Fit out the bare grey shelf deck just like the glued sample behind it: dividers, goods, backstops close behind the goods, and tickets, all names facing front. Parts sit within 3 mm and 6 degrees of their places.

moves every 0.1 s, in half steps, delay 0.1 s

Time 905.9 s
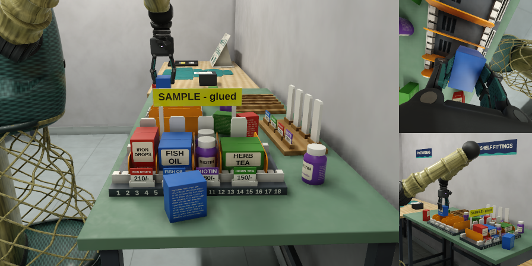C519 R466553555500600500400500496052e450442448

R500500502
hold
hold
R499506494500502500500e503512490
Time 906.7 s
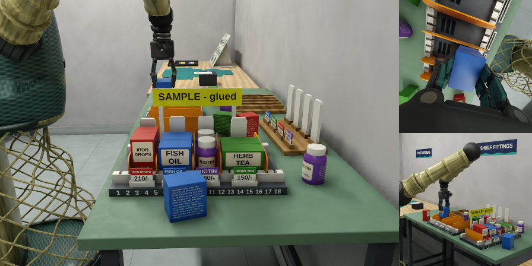C519 R467557553500600500400500497052e452445448

R496558501502500500500
R492548501e521520511
R490536499e515518508
R492518499e507510505
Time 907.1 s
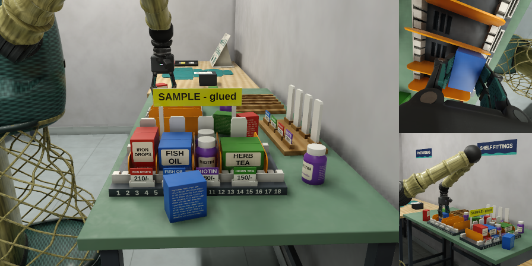C519 R466570553500600500400500497052e457449452

R496504501
hold
hold
R500502502500500500510
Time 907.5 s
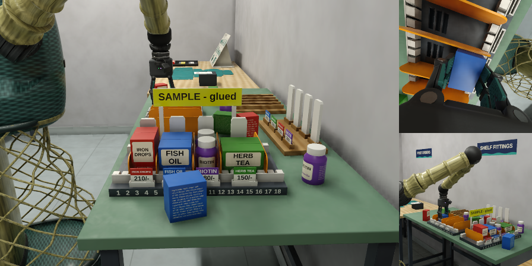C519 R465572553500600501400500497052e457450452

R500502502500500500508
hold
R500498500
hold
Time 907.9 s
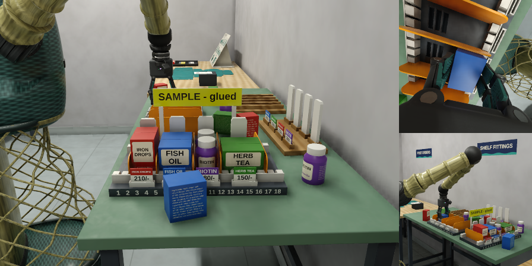C519 R465572553500600500400500497060e458450452

hold
hold
R500480500
R500454500
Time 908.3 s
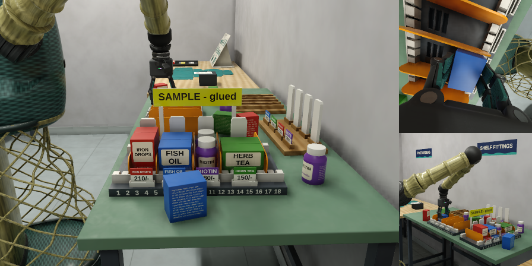C519 R465571553500600501400500497060e457449451

R498426500e467476475
R499408496e461476466
R503404478e451484448
R509412455e444500429
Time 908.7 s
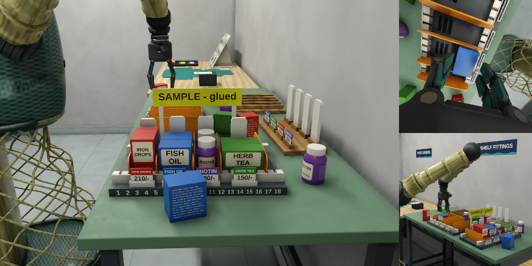C519 R465555552500600501400500497060e451445446

R513430423498498500500e437526404
R519444398498496500500e430552387
R521462384498494502500e428576382
R520474380498494502506e430596387
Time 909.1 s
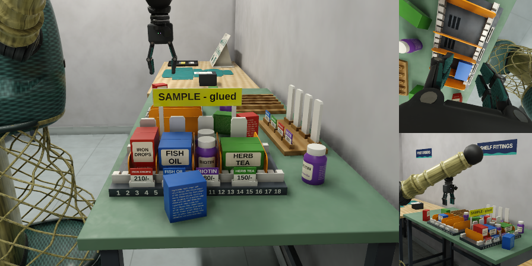C519 R468540535500600501400500495060e437450426

R519486382498494500500e434612397
R519492388496494499513e442620413
R517496399496494501500e455620435
R515500411496494501500
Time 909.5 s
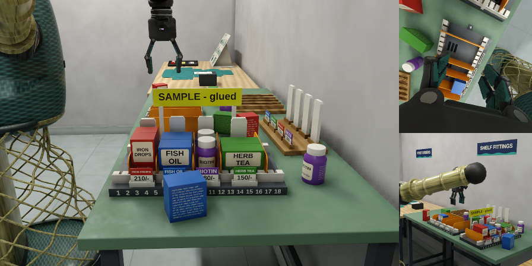C519 R472537510500600502401500490074e422475402

R514500417496496499509
R512502417496496499500
R515502411496494499500e473638480
R515502409496494501509e470612487
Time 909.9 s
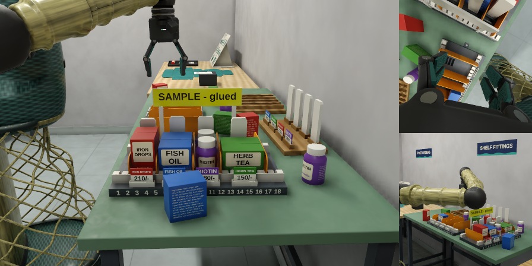C519 R475537492500600502401501486083e414507393

R512502417e469584491
R508500434496498499500
R508498445496496499500
R508500447e480526497
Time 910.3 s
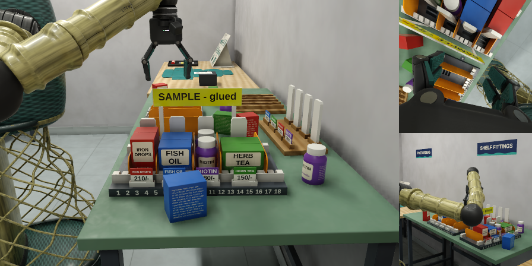C519 R478537476500600501402500483092e408528391

R510500447496498499507e470504487
R508500447496498499500e466494485
R508498447498496500500e469494489
R508498447e469496489
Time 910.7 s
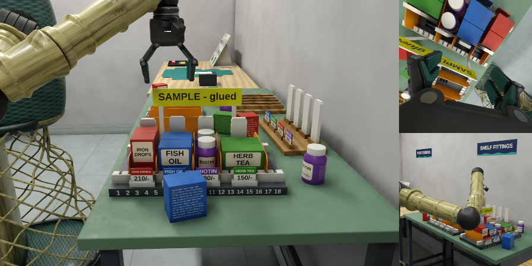C519 R480537464500600500402500480099e402531389

R508500447498498500504e469496489
R510500435498496500500e465496489
R514498417498494500500e461494488
R514500405498494500500e463496490
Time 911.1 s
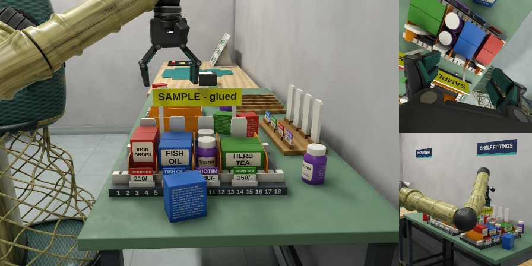C519 R482537450500600500403500477103e394531387

R518500393498494500500e463496490
R519504384498494500500e461498490
R520510378498494500500
R518516377498494500500
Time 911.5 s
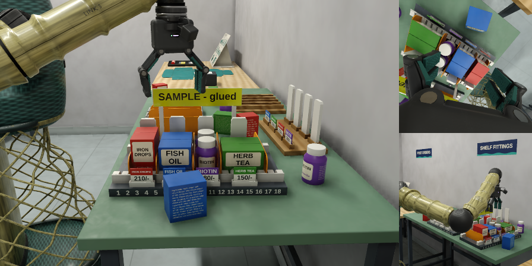C519 R486538426500600501404500473103e386530384

R519526386498494500500
R517540395
R511554423496498497500e472498496
R505564452e467486493
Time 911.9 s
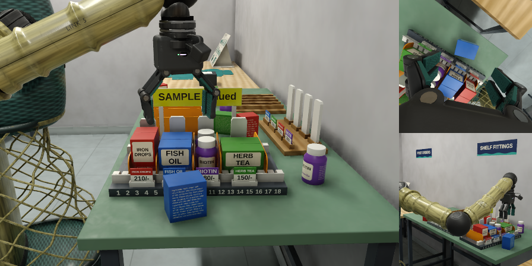C519 R491546401499600501405499469103e381532384

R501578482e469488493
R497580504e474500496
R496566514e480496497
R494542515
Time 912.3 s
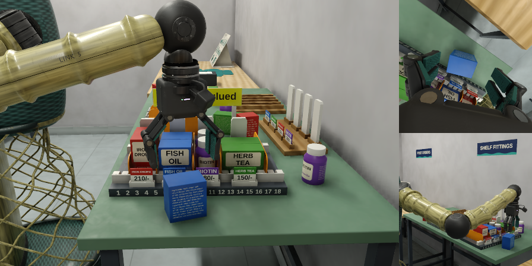C519 R492564395499600500405500469103e374530383

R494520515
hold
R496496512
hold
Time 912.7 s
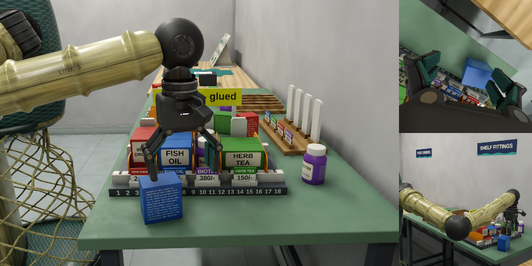C519 R491568396500600500405500469103e372530382

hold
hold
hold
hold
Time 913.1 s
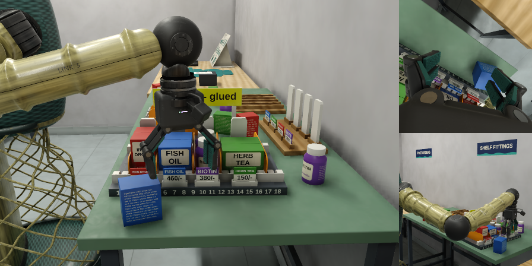C519 R491568397500600499405500469103e372530382

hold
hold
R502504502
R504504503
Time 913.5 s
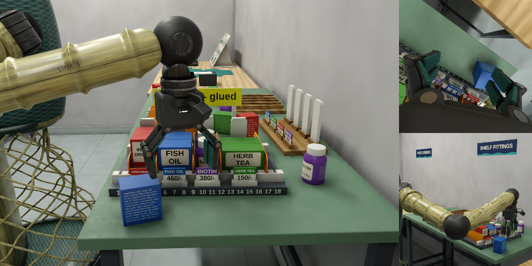C519 R491568397500600500405500469103e372530382

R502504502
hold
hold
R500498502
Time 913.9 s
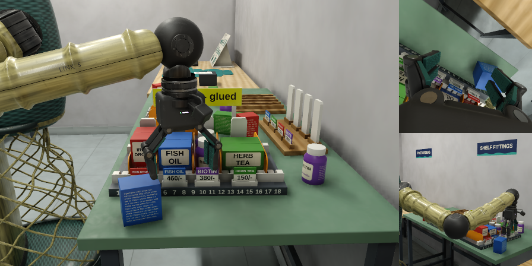C519 R491568397500600500405500469103e372530382

R494484501
R480468501
R447468500500500502500
R421476500
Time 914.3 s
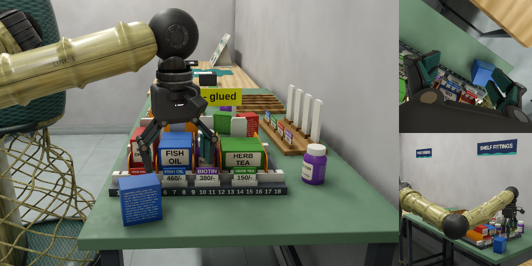C519 R488564397500600500405500469103e371530382

R415496500500498502500e426502497
R427514499e428476495
R455530501e448466496
R484534502e476480498
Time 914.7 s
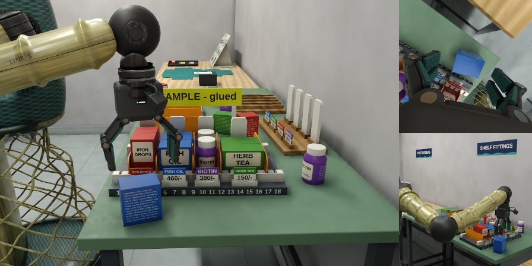C519 R472564396500600499405499468103e355530382

R498526502e496492499
hold
R500506498
hold
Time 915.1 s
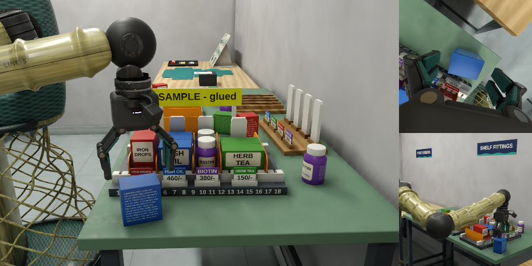C519 R470568397499600499405499468103e352527382

hold
hold
hold
hold
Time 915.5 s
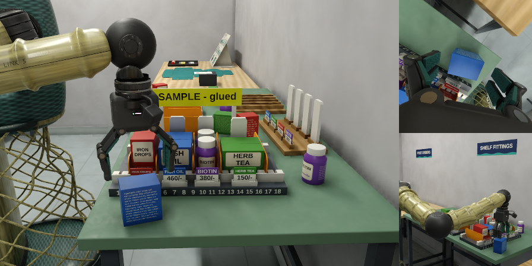C519 R470569396499600499405499468103e352527382

R500502498
hold
hold
hold
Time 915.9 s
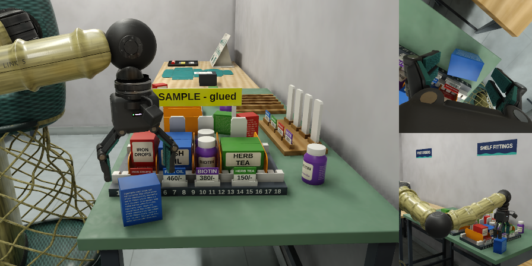C519 R471569396499600500405499468103e352527382

R497512504
R497522506500502498500
R497528506
R497526504
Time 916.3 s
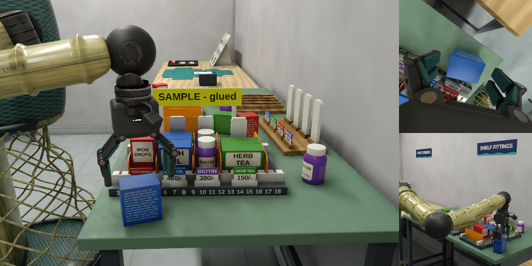C519 R470572396500600500405500469103e351528382

R498518502
hold
hold
R499500504498502500469
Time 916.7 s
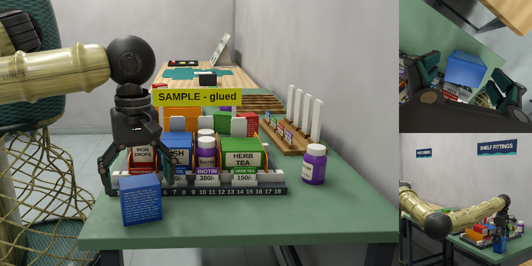C519 R470575396500600500405500469103e350528382

R499500504
R499500504500500500500
hold
hold
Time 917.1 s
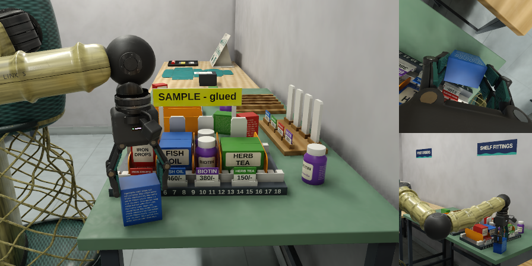C519 R470575396500600499405500470075e350528382

hold
R500500502500500500496
hold
R497498504
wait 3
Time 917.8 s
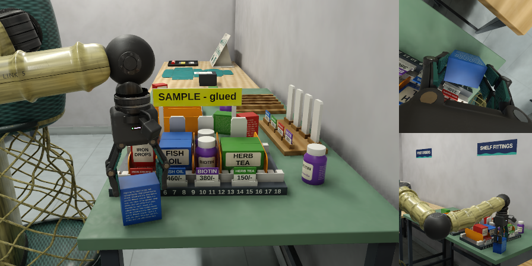C519 R470575396500600499405500470075e350528382

R499478504
R499452504
R499422504
R499396506e525496498
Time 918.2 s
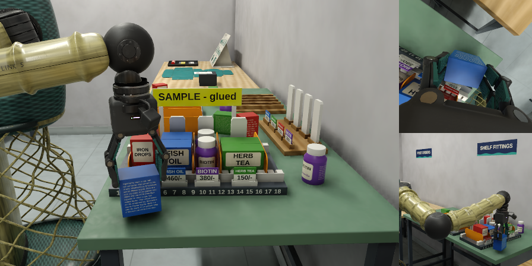C519 R470568396500600499405500470075e350527382

R499378508e537494497
R501374508e537488497
R499380518e531454494
R501394533500496502500e525432496
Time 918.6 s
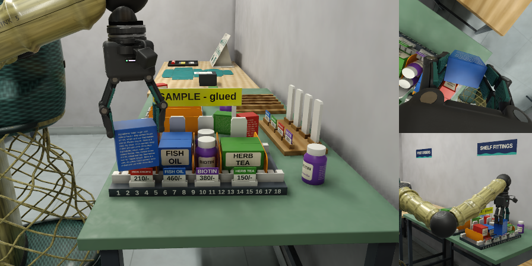C519 R470543396501600499405500470075e356526381

R505408565500492502500e539446498
R508422596500486500500
R507452618500478500500
R509462629502472500500
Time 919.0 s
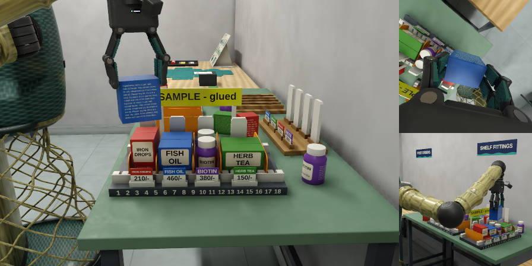C519 R471525411500600499407500462075e364516381

R511476633502468502500
R511486633502466502500
R510494635502466502500
R510498635502466500500
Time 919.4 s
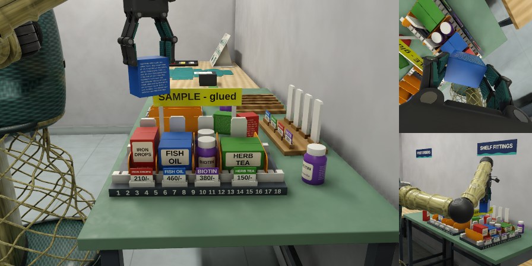C519 R473520439500600498419499441075e380514382

R511502631502466500500
R511504629502466502500
R514504627502466502500
R512504625502466500500
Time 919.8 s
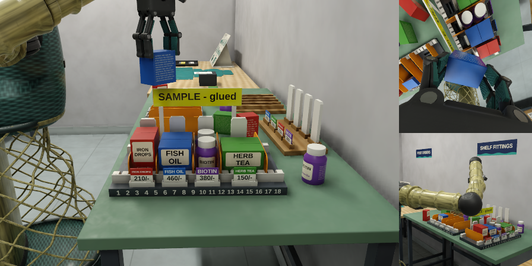C519 R474520468500600498436498423075e399510387

R511506615504468501500
R511506605504470501500
R511504603504470501500
R511504617502466500500
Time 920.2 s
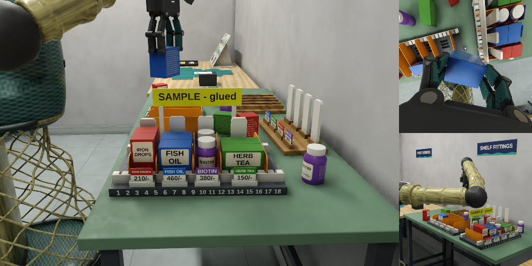C519 R476520493500600499456499410075e418506395

R509502631500466500500e607482570
R506502638500466500500
R506506636502466500500
R506510634502466500500
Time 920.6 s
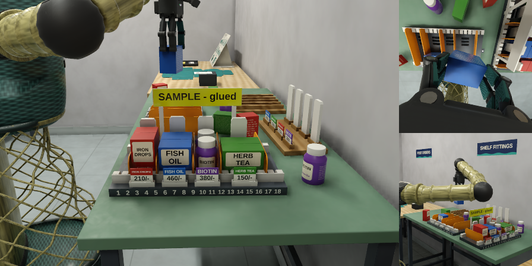C519 R479521520500600498480498402075e441502410

R507522628502470500500e579472584
R511534619502478498500e571478583
R507548600502486498500e560496576
R503562577502492500500e542512555
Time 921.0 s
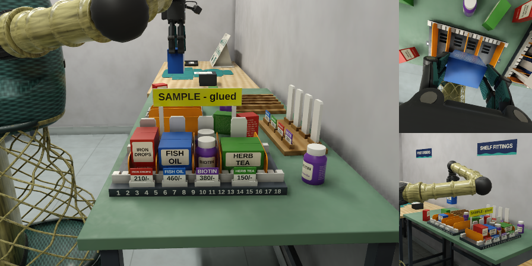C519 R480527547500600499500499400075e460496429

R501576545502496500500e522524528
R502590516e506536501
R500586500e497536492
R500566498e496526489
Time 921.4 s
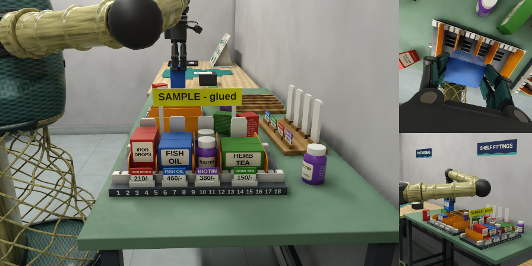C519 R481544555500600499503499400075e466501437

R498540502e499518496
R498518502e499510496
R500504500e498498498
Re500496502
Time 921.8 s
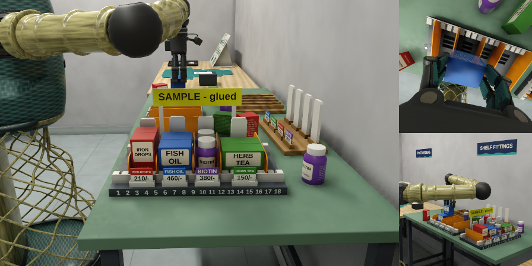C519 R481552555500600499503499400075e466505436

hold
hold
R500514500500500498500
R502532500
R502548500498500498500
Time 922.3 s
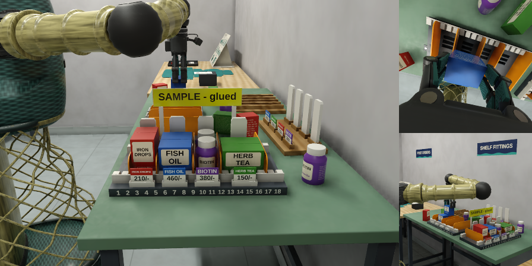C519 R481553555500600499503499400075e465505436

R500554500e500524498
R496552499e499524496
R492546499e499522496
R490536501
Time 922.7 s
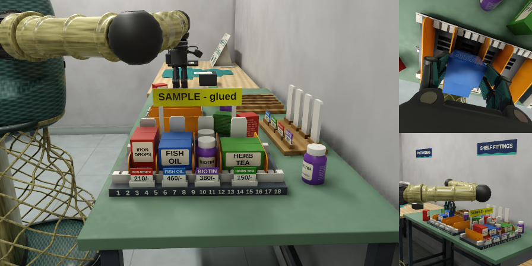C519 R481564554501600499503499400075e466510436

R492528501
R494514501
hold
hold
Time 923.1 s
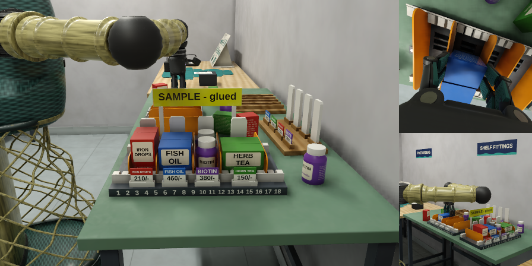C519 R479570554501600499503499400075e465512435

hold
R500502500
R500500500500500500510
R500500500500500500508
hold
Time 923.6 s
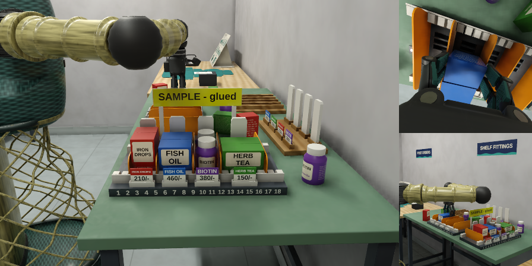C519 R479570554501600499503499400084e465512435

hold
hold
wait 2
R500500502500500500489
hold
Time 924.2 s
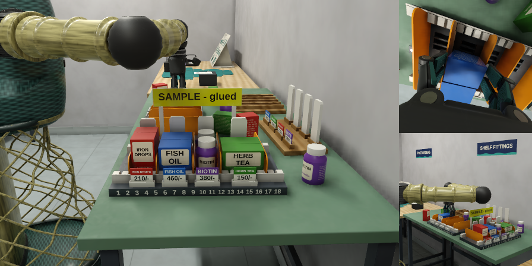C519 R479570554501600499503499400083e465512435

hold
hold
hold
R498500500500500500496
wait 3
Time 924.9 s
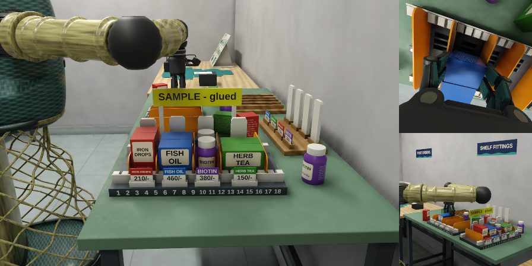C519 R479570554501600499503499400075e465512435

R500496500
R500494502
R499494504
R499496506500498500500
hold
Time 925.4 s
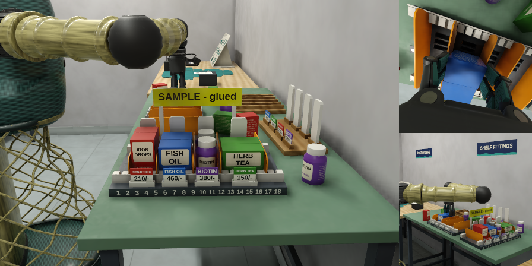C519 R479569555501600499503499400075e465512435

R500502502
R500504502
R500506502
hold
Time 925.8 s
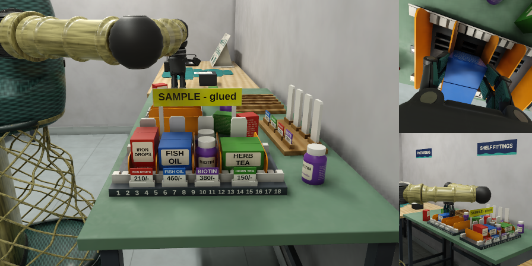C519 R479570555501600499504499400075e466512436

hold
R498502500500500500510
R498502500500500500508
hold
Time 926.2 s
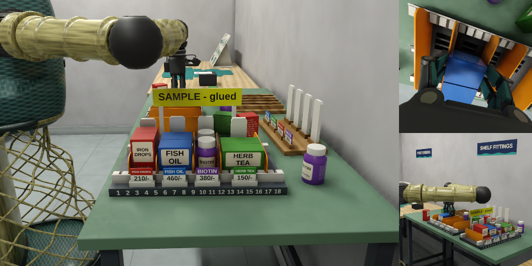C519 R479570555501600499504499400084e466512436

hold
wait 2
R500480500
R497460504
R491452519500498500500e512488518
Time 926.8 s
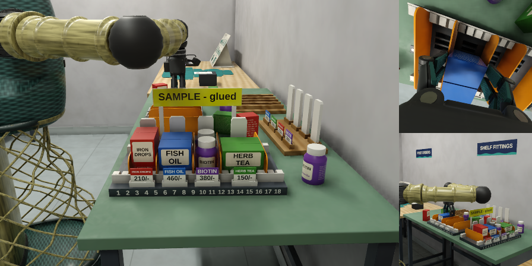C519 R479569555501600499504499400083e466511436

R482456540500494500500
R471464571500486502500
R460472593500476502497e551484590
R454482606500472500500e554490603
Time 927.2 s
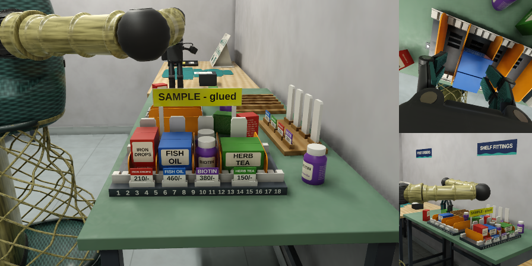C519 R476560563501600499509499400083e471507444

R451486612500470500494e553494617
R451486610502470500500e546494616
R451490612502470502500e539490617
R451494610502470502500e532496624
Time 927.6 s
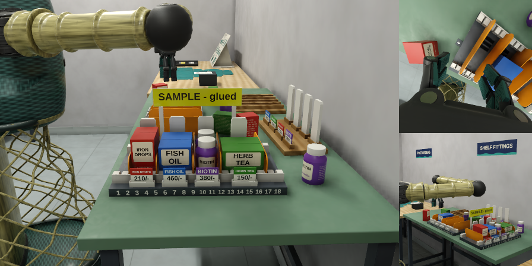C519 R466556587501600499531499405074e482505468

R454492604502472500500e525496617
R461504587502480500500e516500597
R470516566502488500500e511508574
R485528536e504516541
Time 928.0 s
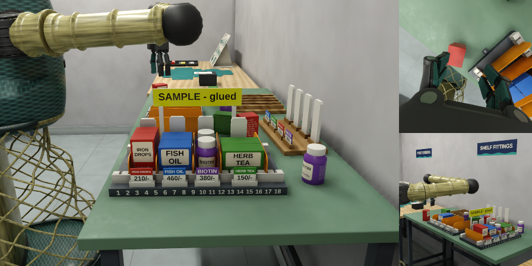C519 R456555609500600499549499413074e488504493

R494534513e502518514
R498526502
R500506500
R498506500500500500500
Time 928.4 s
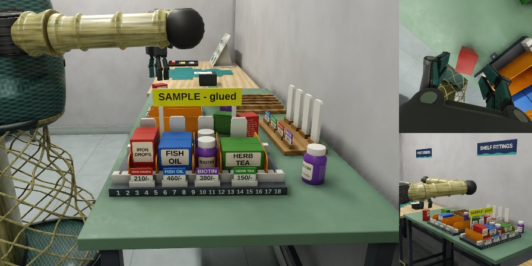C519 R454561614500600500550500414074e489507498

hold
hold
hold
hold
R500498500
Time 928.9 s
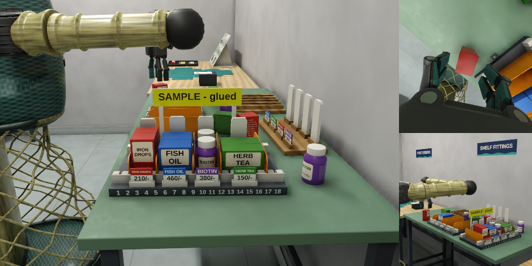C519 R454561614500600500551500414074e489507498

hold
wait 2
R500510500498498500500
R502522498
R502528498500498500500
